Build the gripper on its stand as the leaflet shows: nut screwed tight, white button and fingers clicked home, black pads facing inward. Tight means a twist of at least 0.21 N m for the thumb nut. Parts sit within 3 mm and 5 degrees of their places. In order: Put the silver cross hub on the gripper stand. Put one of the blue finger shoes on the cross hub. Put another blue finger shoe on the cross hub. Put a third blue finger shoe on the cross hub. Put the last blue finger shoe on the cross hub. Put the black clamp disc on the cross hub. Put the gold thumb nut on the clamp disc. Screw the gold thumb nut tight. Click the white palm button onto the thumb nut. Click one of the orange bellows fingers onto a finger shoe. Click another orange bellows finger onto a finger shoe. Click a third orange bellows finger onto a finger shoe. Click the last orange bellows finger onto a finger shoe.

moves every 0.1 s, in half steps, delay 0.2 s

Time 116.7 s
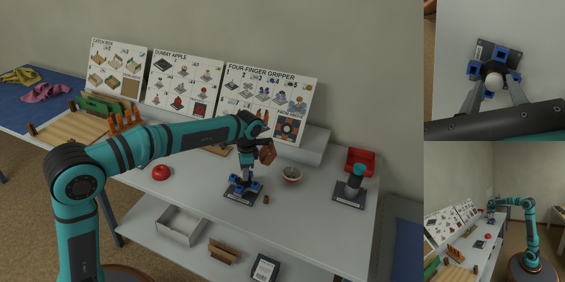C538 R522700451500600500497500600044

R441448552500510500500
R408462582500516500504
R392478600500518500500
R386488605500520500500
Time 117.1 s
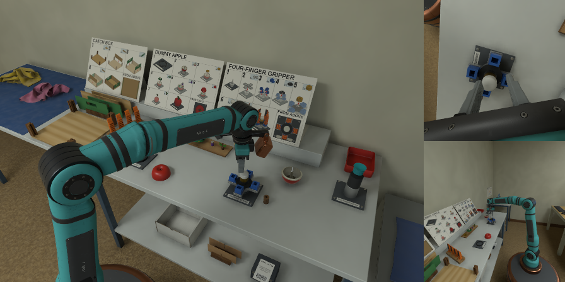C538 R516692457500600500501500600044

R385494606500520500500
R384494606502520500500
R385494606502520500500
R386494606502520502500
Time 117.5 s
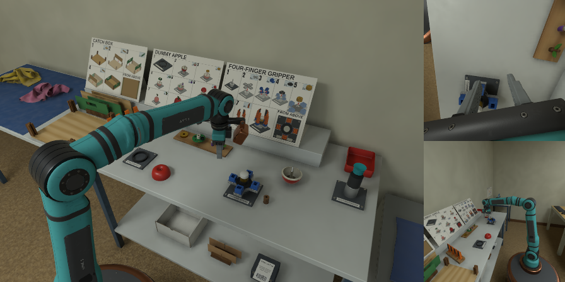C538 R497690475500600500513500599048

R385496606500522502500
R383496606500522502500
R384494607500520502500
R385494607502520501500
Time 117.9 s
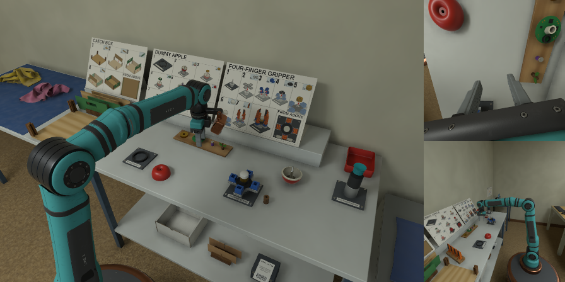C538 R477690494500600500526500597048

R385496608503520501500
R384496606500520500500
R385494607500520500500
R386496606501520502500
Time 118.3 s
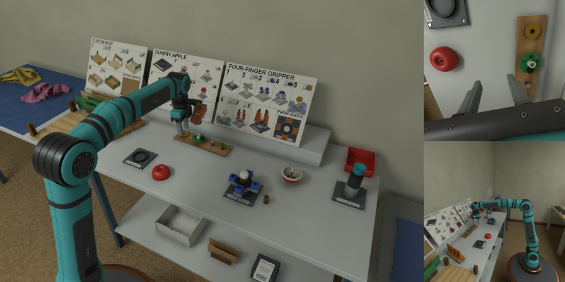C538 R457689513500600500537500593048

R386494607503520501500
R385496606501520502500
R385494607501520502500
R384496608501520502500
